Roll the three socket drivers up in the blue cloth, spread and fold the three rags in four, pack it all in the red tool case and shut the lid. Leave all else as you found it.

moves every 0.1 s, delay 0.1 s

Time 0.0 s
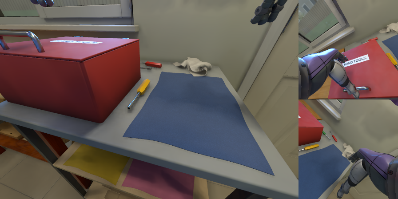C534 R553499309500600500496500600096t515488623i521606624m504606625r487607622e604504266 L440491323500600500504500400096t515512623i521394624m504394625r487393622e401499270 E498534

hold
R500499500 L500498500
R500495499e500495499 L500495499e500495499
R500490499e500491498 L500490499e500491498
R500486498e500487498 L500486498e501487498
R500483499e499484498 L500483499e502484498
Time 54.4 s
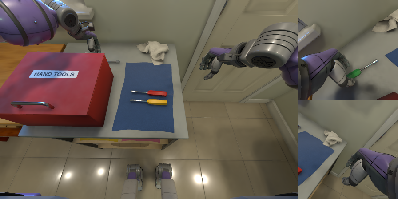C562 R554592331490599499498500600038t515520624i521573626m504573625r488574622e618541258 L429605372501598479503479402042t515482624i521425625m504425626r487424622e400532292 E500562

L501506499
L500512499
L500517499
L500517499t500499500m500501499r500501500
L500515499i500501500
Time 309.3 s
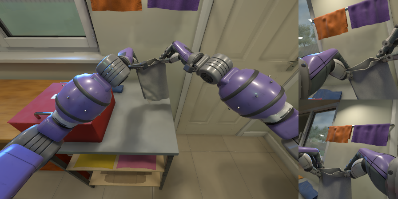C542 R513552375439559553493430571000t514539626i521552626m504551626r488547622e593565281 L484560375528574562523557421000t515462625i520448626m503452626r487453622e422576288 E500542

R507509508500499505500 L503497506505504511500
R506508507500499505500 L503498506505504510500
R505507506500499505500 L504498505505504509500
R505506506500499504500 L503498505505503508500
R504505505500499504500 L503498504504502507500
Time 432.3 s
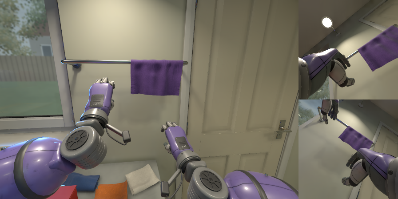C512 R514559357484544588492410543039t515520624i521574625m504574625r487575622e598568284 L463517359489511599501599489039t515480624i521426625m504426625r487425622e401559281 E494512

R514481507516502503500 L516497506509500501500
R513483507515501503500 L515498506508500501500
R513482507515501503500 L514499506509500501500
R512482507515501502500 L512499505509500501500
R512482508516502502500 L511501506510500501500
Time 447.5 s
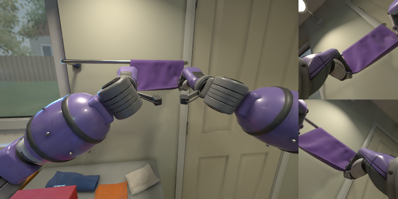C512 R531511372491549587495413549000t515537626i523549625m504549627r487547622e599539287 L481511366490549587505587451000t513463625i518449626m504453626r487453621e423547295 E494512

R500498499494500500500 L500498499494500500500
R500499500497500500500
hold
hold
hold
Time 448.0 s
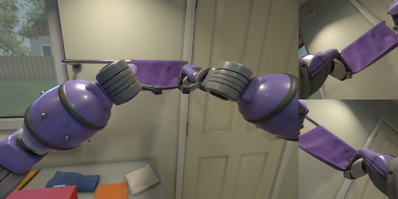C512 R531511371491558581494418557000t515537626i523549625m504549627r487547622e598536288 L481510365491557581506582443000t513463625i518449626m504453626r487453621e425544295 E494512

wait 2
B493500500
B480501501
B464503501
B450504501
B444504501
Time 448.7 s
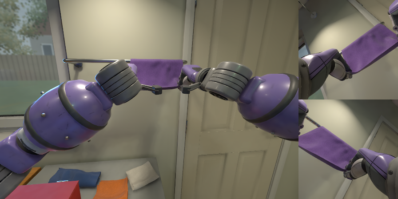C513 R531511371491558581494419558000t515537626i523549625m504549627r487547622e598536286 L481511366491558581506582443000t513463625i518449626m504453626r487453621e425544294 E494512

R500499497 B443504501
B450503501
B462503501
B478502501
hold
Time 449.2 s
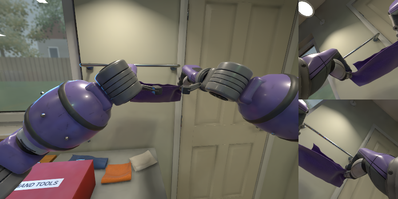C512 R531510371491557581494418557000t515537626i523549625m504549627r487547622e598536289 L481510366491557582506582443000t513463625i518449626m504453626r487453621e425544296 E494512

hold
hold
hold
hold
hold
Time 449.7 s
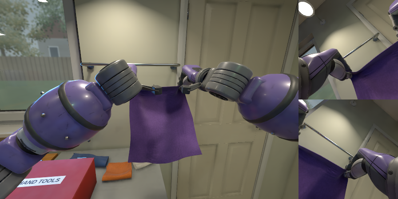C512 R531511371491558581494418557000t515537626i523549625m504549627r487547622e598536287 L481511366491557581506582443000t513463625i518449626m504453626r487453621e425544295 E494512

hold
hold
hold
hold
hold
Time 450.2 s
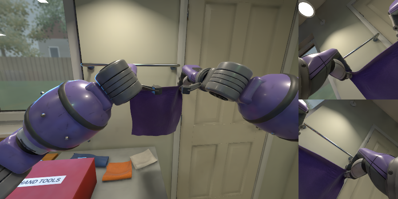C512 R531511371491558581494418557000t515537626i523549625m504549627r487547622e598536288 L481510366491557581506582443000t513463625i518449626m504453626r487453621e425544295 E494512

hold
hold
hold
hold
hold
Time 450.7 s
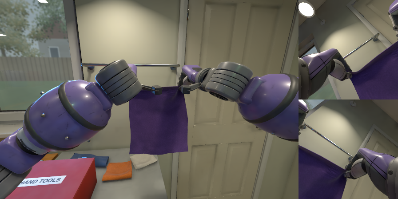C512 R531511371491558581494418557000t515537626i523549625m504549627r487547622e598536288 L481510366491557581506582443000t513463625i518449626m504453626r487453621e425544295 E494512

hold
hold
hold
hold
hold
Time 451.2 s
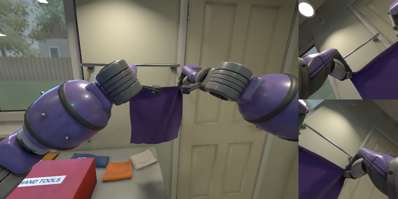C512 R531511371491558581494418557000t515537626i523549625m504549627r487547622e598536288 L481510366491557582506582443000t513463625i518449626m504453626r487453621e425544295 E494512

hold
hold
hold
hold
hold
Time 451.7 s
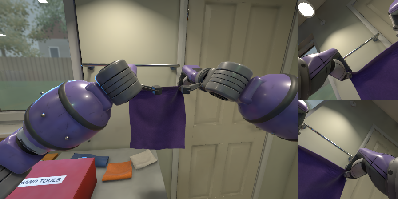C512 R531511371491558581494418557000t515537626i523549625m504549627r487547622e598536288 L481510366491557581506582443000t513463625i518449626m504453626r487453621e425544295 E494512

hold
hold
hold
hold
hold
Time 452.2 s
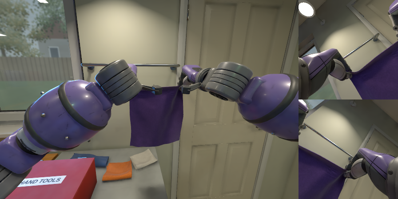C512 R531511371491558581494418557000t515537626i523549625m504549627r487547622e598536288 L481510366491557581506582443000t513463625i518449626m504453626r487453621e425544295 E494512

hold
hold
hold
hold
hold
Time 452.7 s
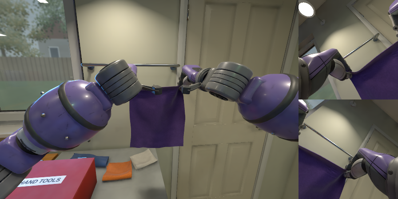C512 R531511371491558581494418557000t515537626i523549625m504549627r487547622e598536288 L481510366491557581506582443000t513463625i518449626m504453626r487453621e425544295 E494512

hold
hold
hold
hold
hold
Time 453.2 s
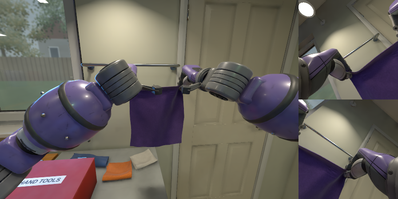C512 R531511371491558581494418557000t515537626i523549625m504549627r487547622e598536288 L481510366491557582506582443000t513463625i518449626m504453626r487453621e425544295 E494512

hold
hold
hold
hold
hold
